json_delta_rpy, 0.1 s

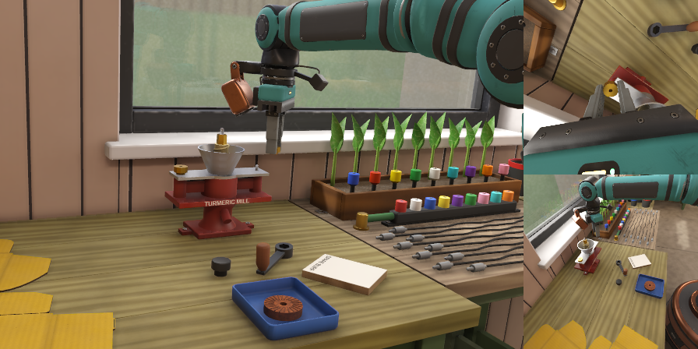R 851 142 169, 0 0 -100, -82 58 0, 24. Camera -184 552 372, 91 -34 -23, -34 -94 7

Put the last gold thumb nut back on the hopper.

{"arm": {"position": {"x": 2.1, "y": 4.0, "z": -5.8}, "rotation": {"roll": -0.1, "pitch": 0.0, "yaw": 1.5}, "grip": 0.00}}
